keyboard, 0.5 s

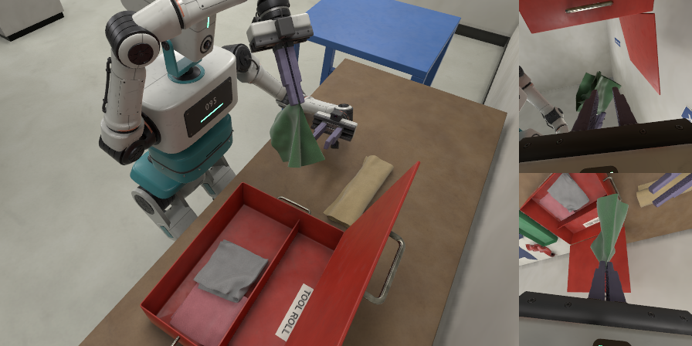R 82 474 611, 26 70 -67, 93 -1 36, 3. L 170 680 692, -44 -35 -83, 89 -1 -46, 30. Base. Camera 904, 0 76 65, 100 -1 0

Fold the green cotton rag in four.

R> d7 r3 w4 q4 x1 L> d4 r5 w1 k1 q1
